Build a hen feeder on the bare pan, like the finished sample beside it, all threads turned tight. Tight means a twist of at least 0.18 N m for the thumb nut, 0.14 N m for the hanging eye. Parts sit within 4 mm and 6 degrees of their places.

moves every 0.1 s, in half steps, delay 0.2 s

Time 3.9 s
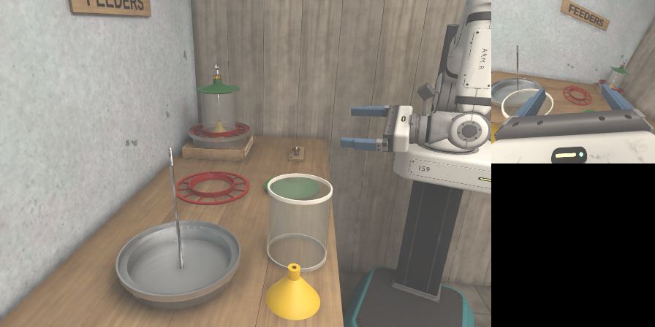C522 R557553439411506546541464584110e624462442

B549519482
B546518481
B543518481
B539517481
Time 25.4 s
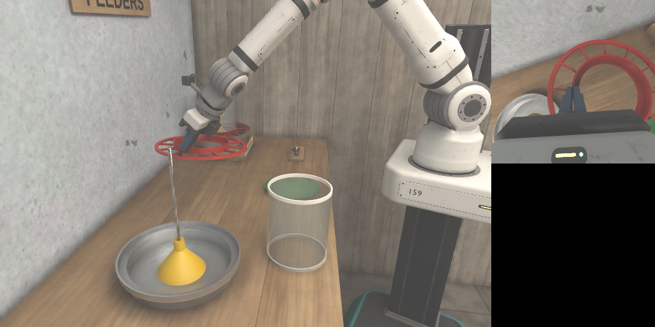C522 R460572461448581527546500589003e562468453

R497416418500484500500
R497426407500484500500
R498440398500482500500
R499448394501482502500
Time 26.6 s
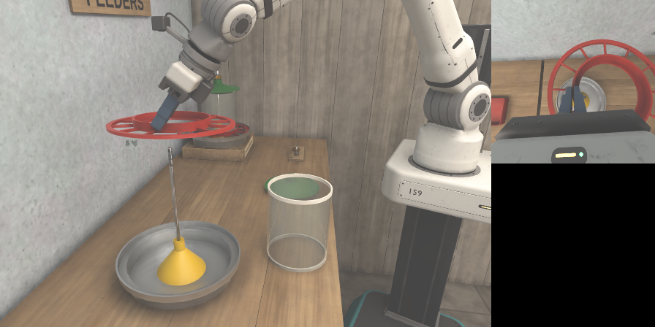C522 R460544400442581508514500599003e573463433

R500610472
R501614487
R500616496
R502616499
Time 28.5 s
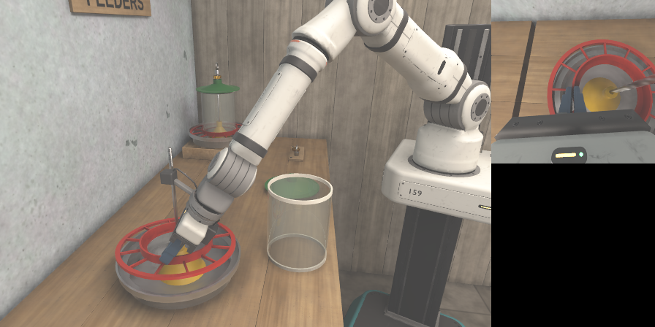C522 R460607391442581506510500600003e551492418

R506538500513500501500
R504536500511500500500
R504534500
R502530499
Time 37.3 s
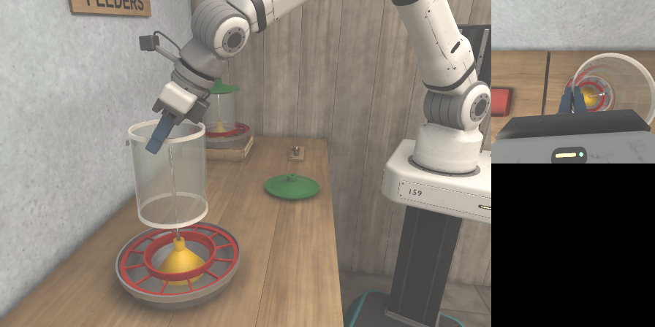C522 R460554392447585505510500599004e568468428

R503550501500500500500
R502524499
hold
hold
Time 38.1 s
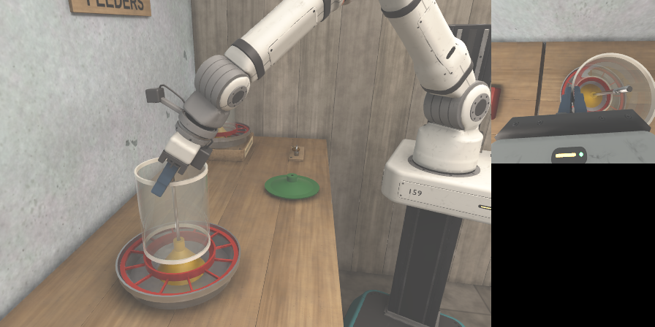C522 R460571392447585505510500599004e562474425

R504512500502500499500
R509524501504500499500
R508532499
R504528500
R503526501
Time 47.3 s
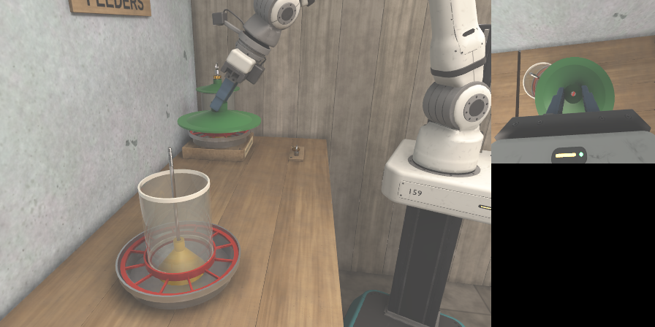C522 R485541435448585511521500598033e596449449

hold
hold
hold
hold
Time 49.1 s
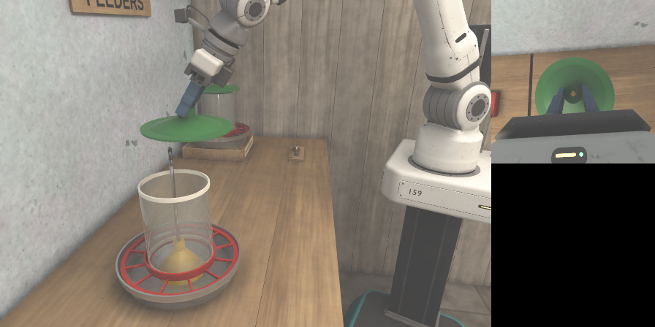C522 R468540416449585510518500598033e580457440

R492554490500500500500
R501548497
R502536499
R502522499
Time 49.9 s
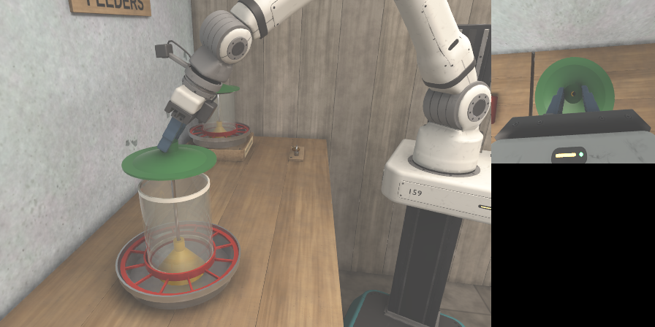C522 R462555409449585510518500598033e570464435

hold
hold
R502518499
R502538499
R502548499
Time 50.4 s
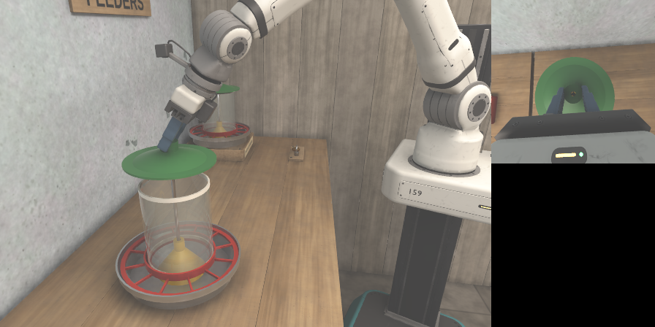C522 R462555410448585510518500598033e570465435

R500540500
R502524499
hold
hold
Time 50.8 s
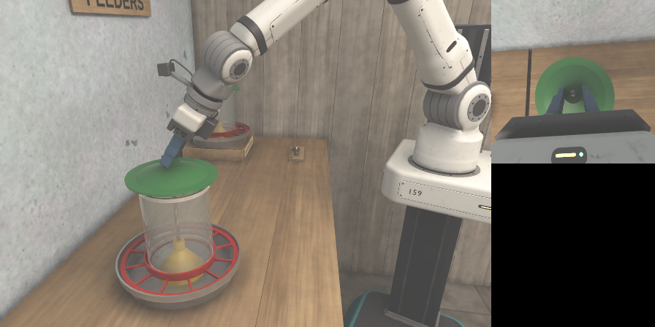C522 R462563410449585510518500598033e567467434

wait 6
R502502499
R502506499
R502510499
R500510500
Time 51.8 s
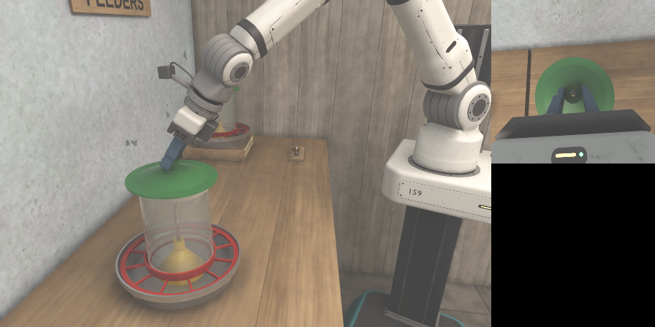C522 R462564409448585510518500598033e567467434

R500510500
R502508499
hold
hold
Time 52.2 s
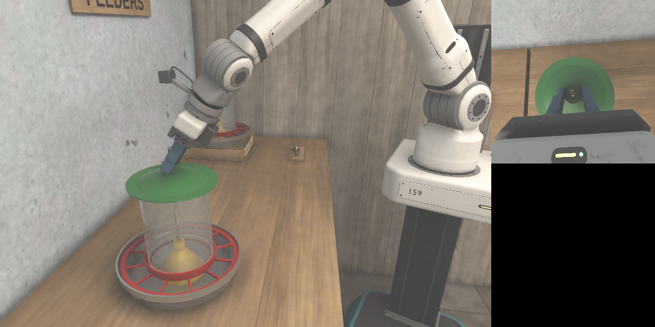C522 R462566410448585510518500598033e566468433

R500500500500500500517
hold
hold
hold
hold
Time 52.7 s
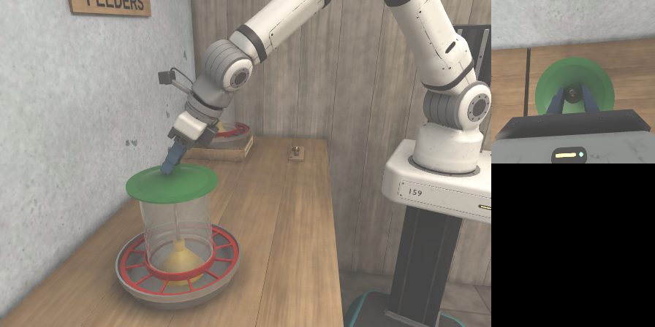C522 R462566410449585510518500598037e566468433

hold
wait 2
R512480498
R525462497
R543444506500502500500
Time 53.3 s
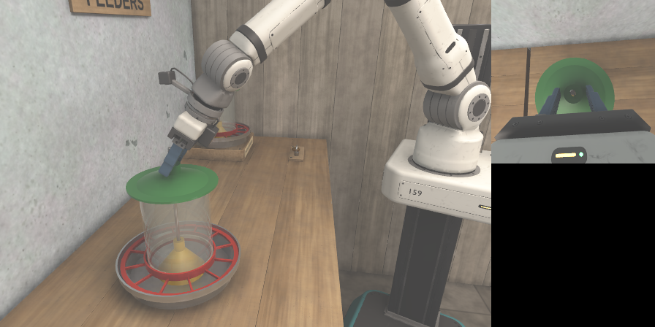C522 R462566409449585510519500598050e567467433

R553446523499508498500
R556468554496516495500
R556498582495522493500
R556520599493526492500
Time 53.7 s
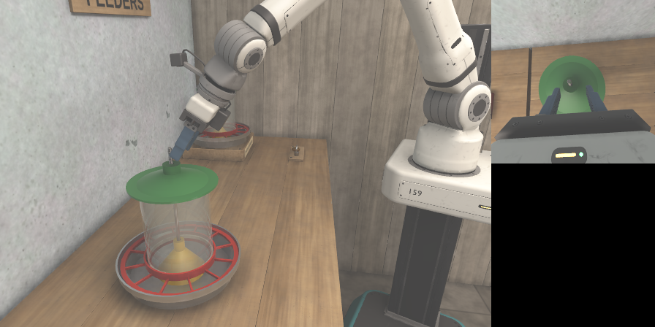C522 R469557411449585511520500598050e574461436

R555526603493528492500
R554528604493528492500
R554528604495530491500
R552530605495530493500
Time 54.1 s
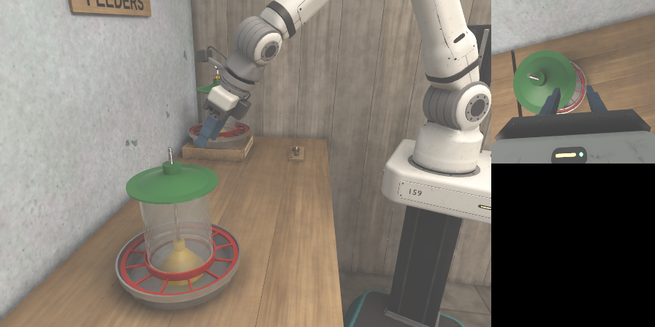C522 R481559429455588515537503593050e581456443

R552528605495528493500
R552530605493528494500
R552530605493528494500
R552530605493528494500
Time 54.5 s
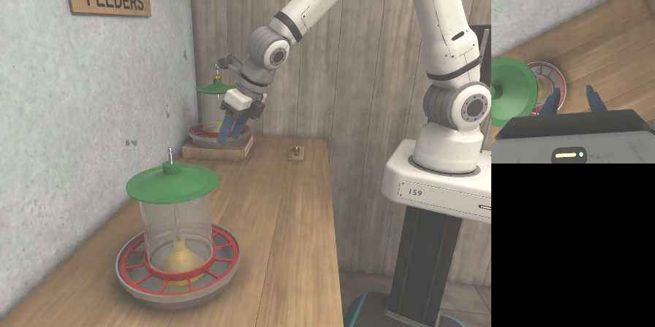C522 R492566453464591520557504582050e585453452

R552530605493528494500
R550530605493530494500
R550530605493530494500
R550530605493528494500
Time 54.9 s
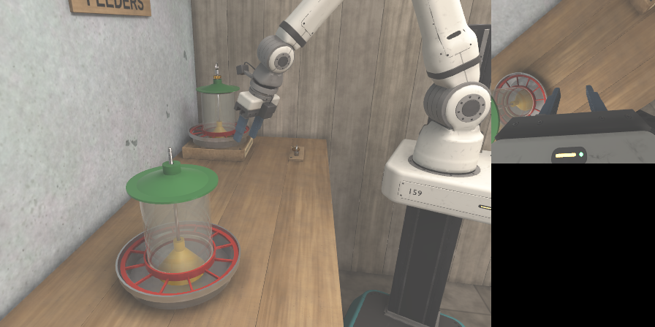C522 R501571471471593521570506571050e586453458

R549530603493528494500
R547532604494528496500
R547532604492530496500
R548532606492530496500
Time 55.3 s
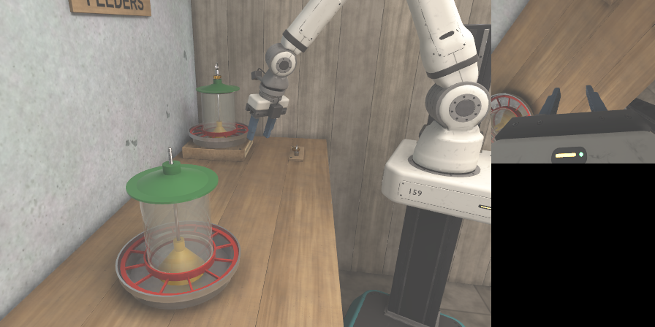C522 R511577492479595521583506555050e586453466

R548532606492530496500
R545532605494528496500
R545530605494528496500
R545530605494528496500
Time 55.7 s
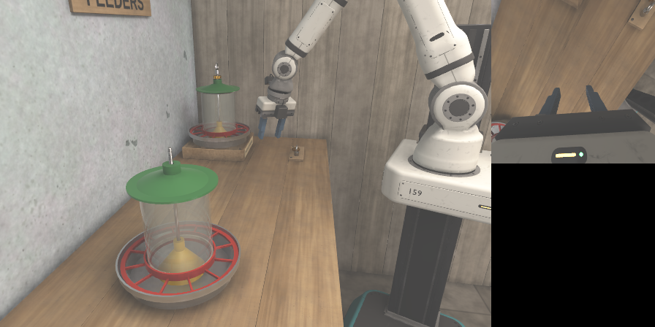C522 R521584514486597519593507536050e584456477

R547530604492530496500
R547532604492530496500
R545530605492528496500
R545530605493528498500
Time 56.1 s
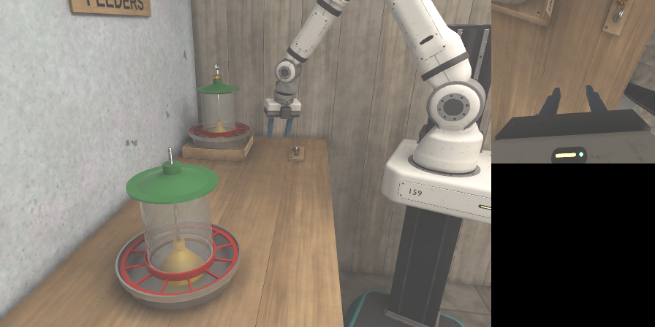C522 R529590534492598516599506516050e583461490

R545530603493530498500
R547530602493530498500
R545530603493528498500
R545530605493528498500
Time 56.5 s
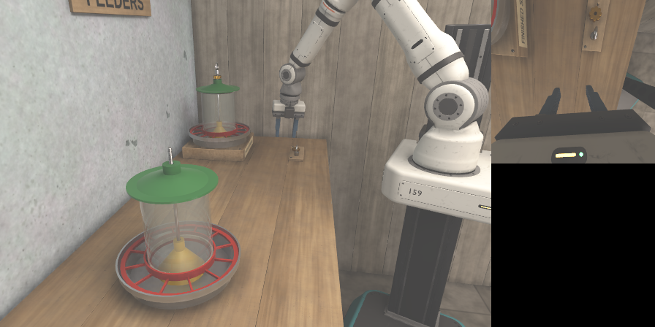C522 R538596556496599511600505495050e583468505

R545530603493528498500
R545528603493530498500
R544528601493530498500
R539532592494526500500
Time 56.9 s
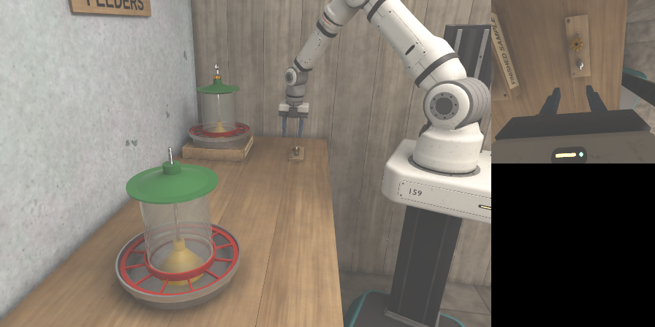C522 R547603577499600506597502475050e585478519

R533536577494522500500
R520538548496514500500
R508534522
R501522504
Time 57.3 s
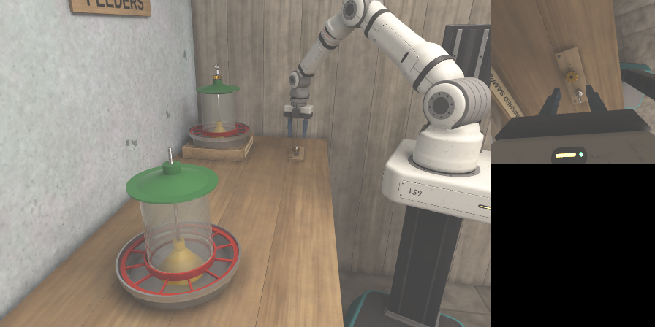C522 R554609595500600500591500458050e589491532

R500508500
hold
hold
hold
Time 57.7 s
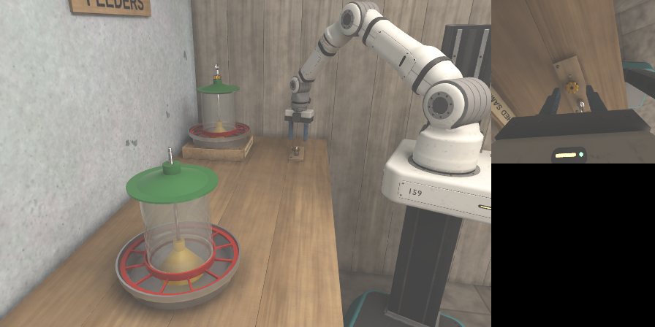C522 R555614598500600500589500455050e589496535

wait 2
R496506495500508500500
R493516492501516502500
R489530489501520502500
R490540491500518500500
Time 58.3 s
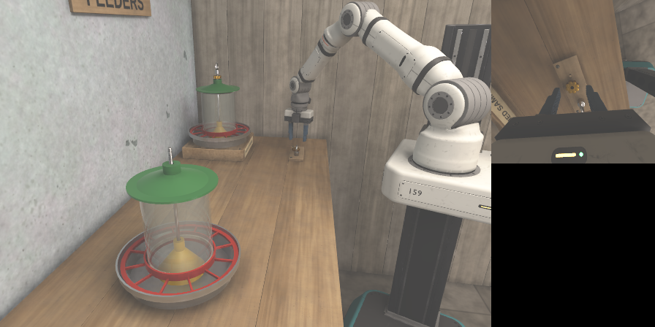C522 R555615598500600500588500452050e588496535

R493544494500512500500
R497540497500504500472
R499524498
R500510500500500500500
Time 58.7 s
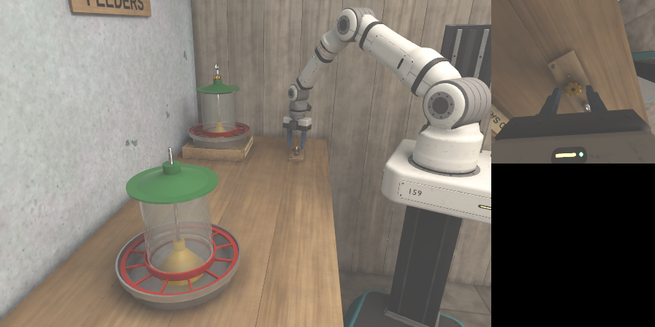C522 R553622596500600500582500443050e586500536

R498502501
hold
hold
hold
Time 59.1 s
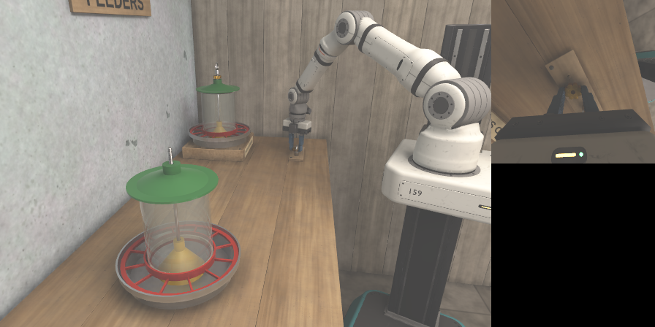C522 R553625596500600500582500443031e586502537

hold
R500482500
R500460500
R499434498
R499418496
R494400489
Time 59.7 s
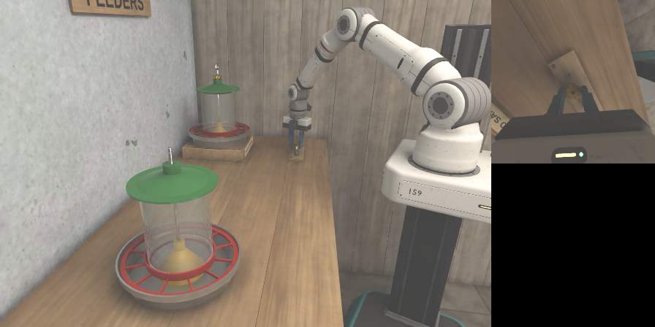C522 R553620596500600500582500443031e586500536

R489392481500498500500
R479396461500496500500
R466410444500494500500
R454438421499492498500
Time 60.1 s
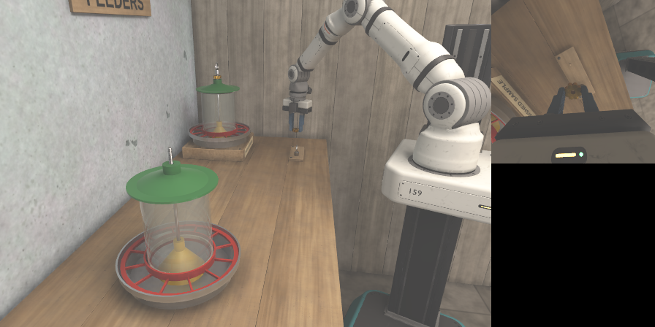C522 R552600594500600500583501444031e589488529

R446466407499490498500
R443484399498488501500
R443486398498488501500
R445482397498488501500
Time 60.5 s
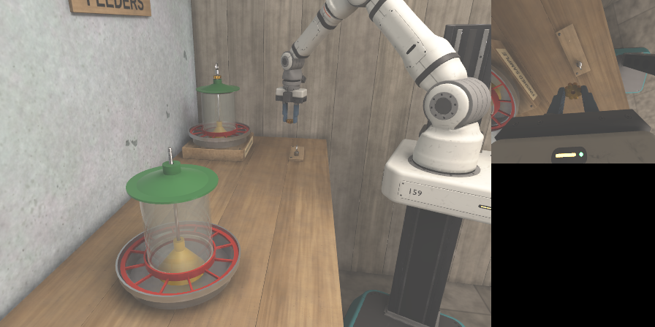C522 R543589577501600501586500449031e587476518

R445482397500488500500
R446480396500490500500
R448478395498490501500
R448474395498488501500
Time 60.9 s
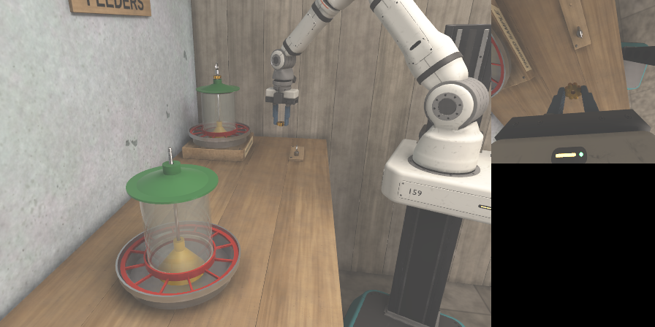C522 R532586556500600501590500457031e583469506

R449472397498488501500
R449470397500488500500
R449470397498490501500
R451468397498490501500
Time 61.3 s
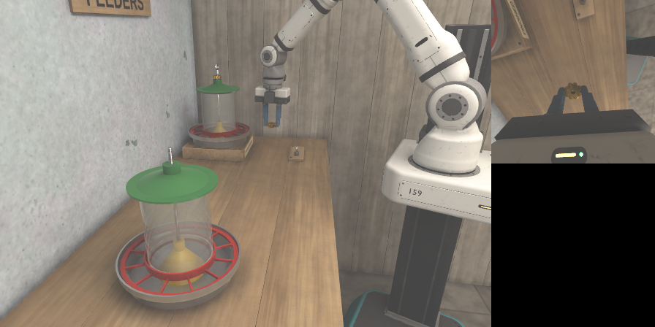C522 R521580533500600500594500465031e580463491

R452468399498490501500
R452466399500488500500
R453468398500488500500
R453468396498488501500
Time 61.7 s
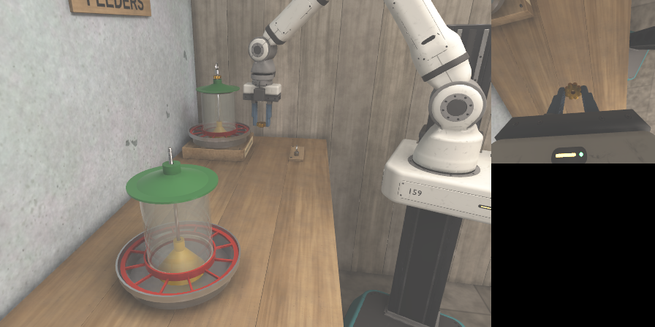C522 R512574514500600500596500471031e579460482

R453466396498490501500
R452466399498490501500
R452468399500490500500
R451468397500488500500
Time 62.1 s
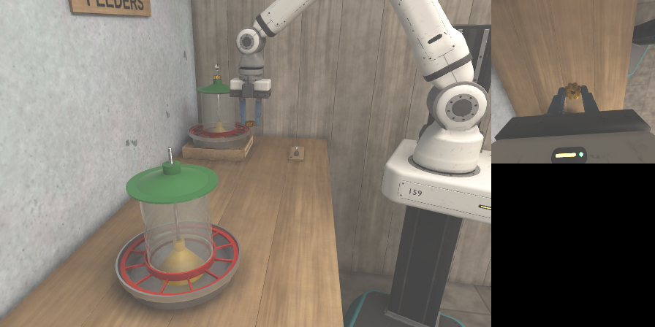C522 R502566491500600500598500479031e578458470

R451468397498488501500
R451470397498488501500
R452470399498490501500
R451470397500490500500
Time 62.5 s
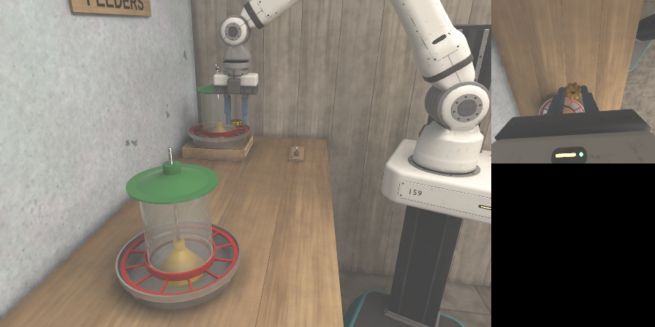C522 R493561473500600500599500486031e576459464

R451470397498490501500
R453472396498488501500
R452472399498488501500
R451472397500490500500
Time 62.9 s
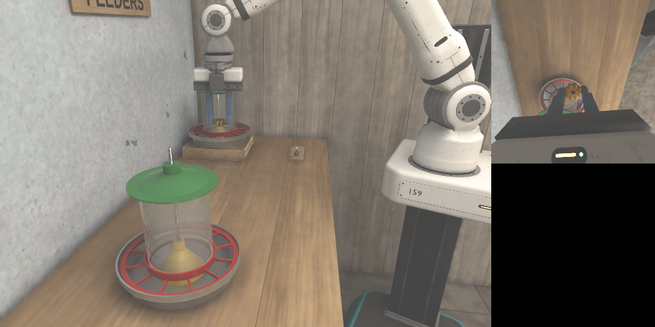C522 R483554449500600500600500495031e569462454

R451472397500490500500
R451474397500490500500
R452474399498488501500
R454476406499490503500
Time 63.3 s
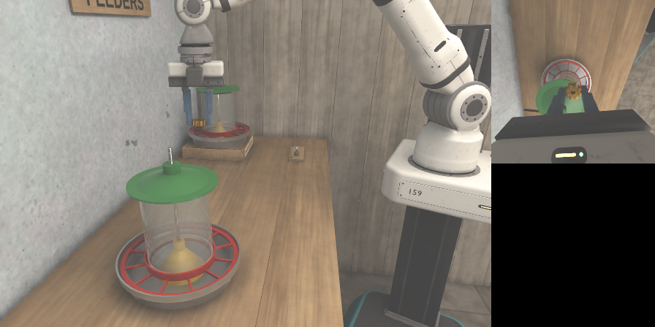C522 R474549431501600500600499502031e564467447

R460478415499490503500
R470484436
R480488456500496500500
R490494478
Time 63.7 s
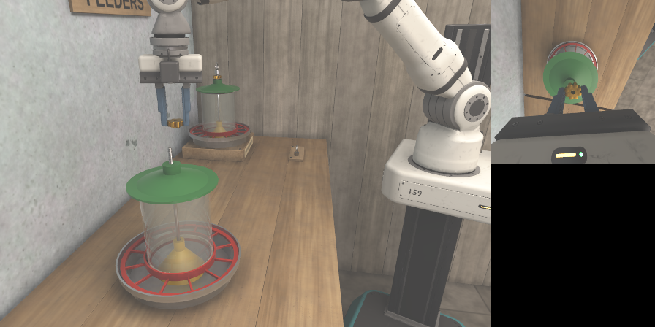C522 R466545412500600500600500509031e556476438

hold
hold
hold
hold
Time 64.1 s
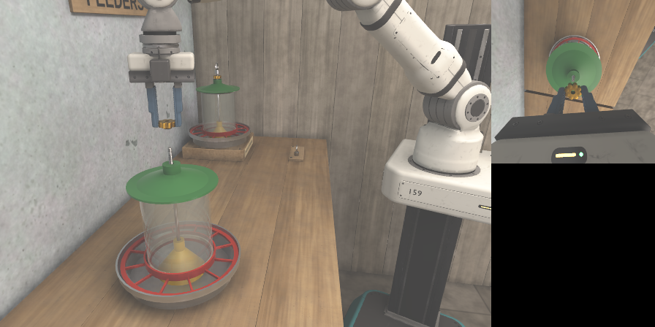C522 R464544408500600500599500510031e553481435

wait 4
R501516502
R499534503
R499546503
R499546503
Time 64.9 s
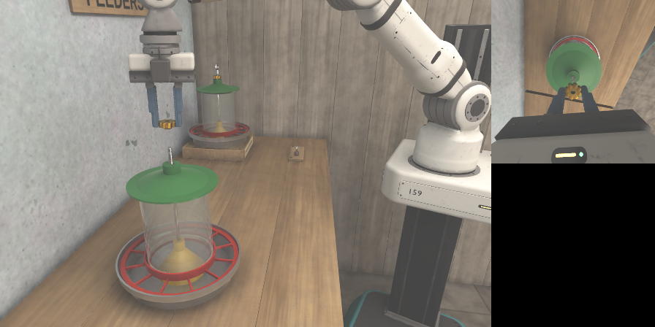C522 R464545408500600500600500510031e553480435

R501536502
R500524500
R500512500
hold
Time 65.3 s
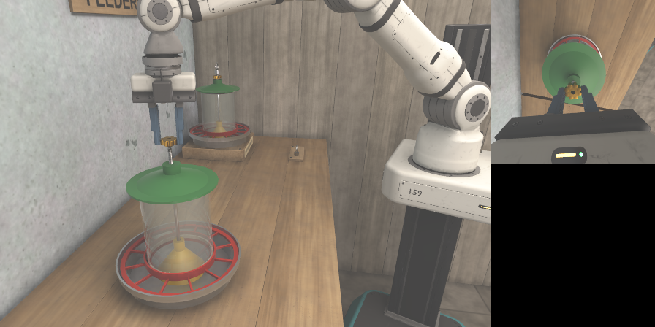C522 R464554408500600500600500510031e552481435

hold
hold
R500512500
R500526500
R500532500
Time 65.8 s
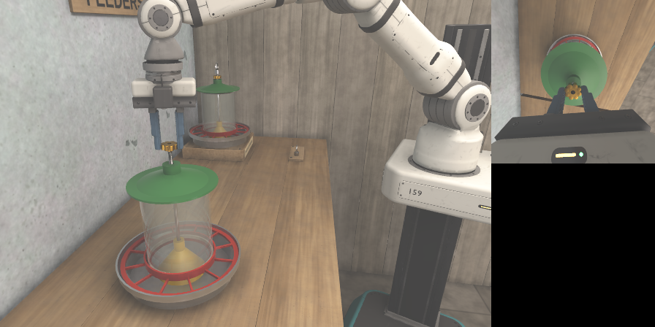C522 R464555408500600500600500510031e551482435

R500526500
R502516499
hold
hold
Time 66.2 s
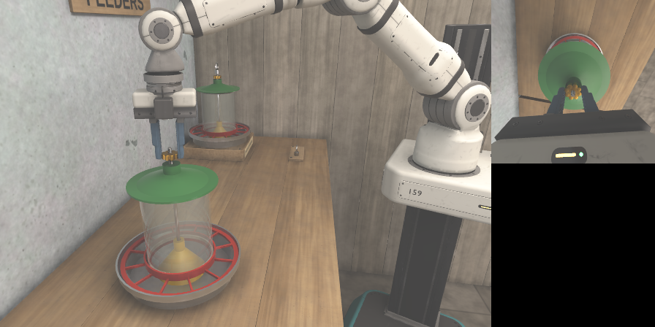C522 R464561408500600500600500510031e551483435

R500502500498542501500
R500502500498586501500
R500502500498610501500
R500502500496612501500
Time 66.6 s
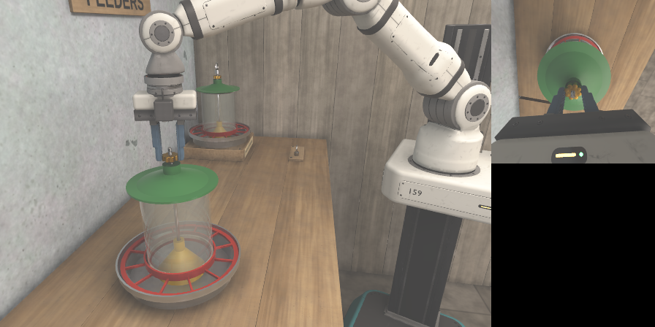C522 R464561408500600500600500501031e551483435

R500502500496614501500
R500502500496614501500
R500502500498612501500
R502502499498612501500
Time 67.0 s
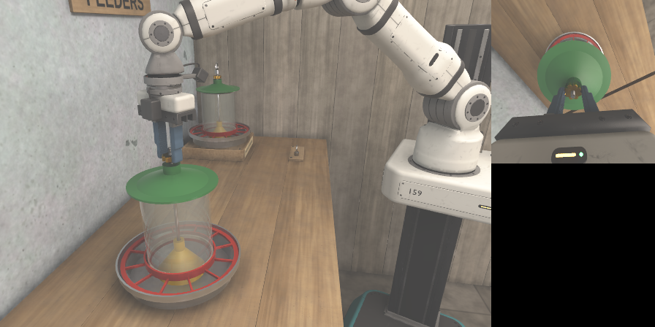C522 R463561408500600500572500431031e550483435

R502502499496612500500
R502502499496614501500
R502502499496614501500
R502502499496612500500
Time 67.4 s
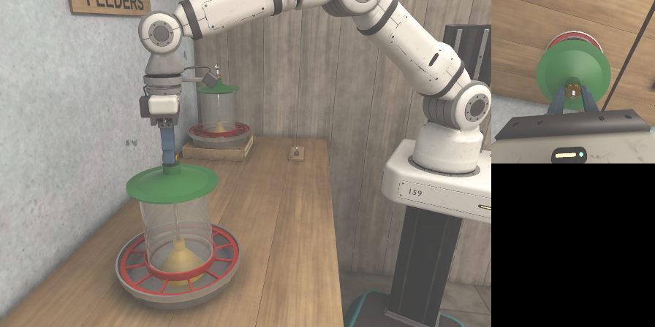C522 R463561409500600501503501400031e550483435

R502502499496612500500
R502502499496612501500
R502502499496612501500
R502502499496612501500
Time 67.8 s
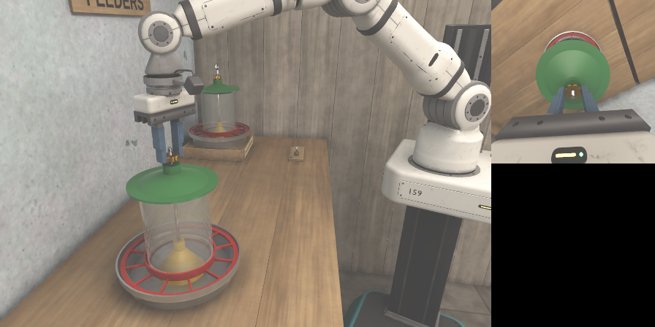C522 R463561409500600501431501427031e550483435

R502502499496612501500
R502502499497612503500
R501502497497612503500
R501502497497612503500
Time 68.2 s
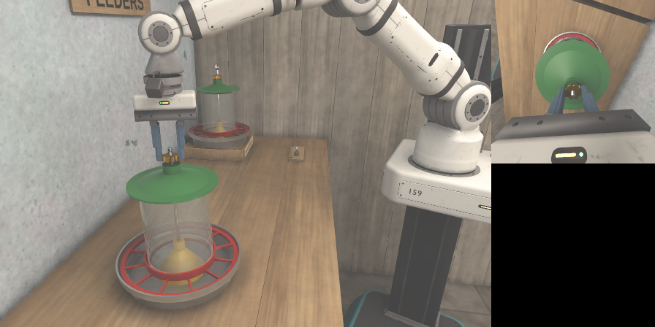C522 R464561409501600500400501497031e550483435

R501502497498612501500
R501502497498606501500
R501502497498570501500
hold
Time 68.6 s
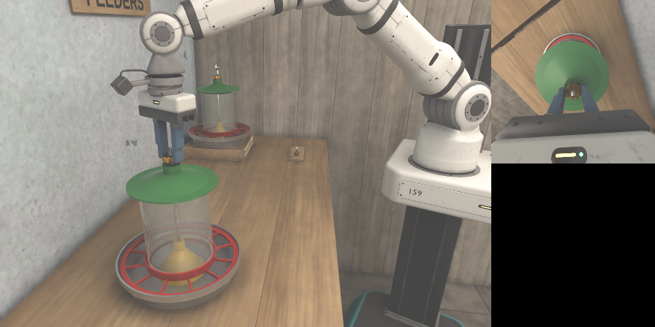C522 R464561409500600500427500568031e551483435

hold
hold
R500500500500500500500
hold
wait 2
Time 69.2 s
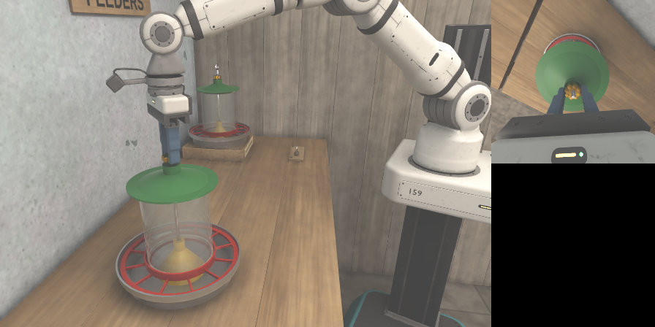C522 R464561409500600500452500587031e551483435

R500500500500496500513
R499500498500490500500
R499500498500476500500
R499500498500458500500
R500498500500428500500
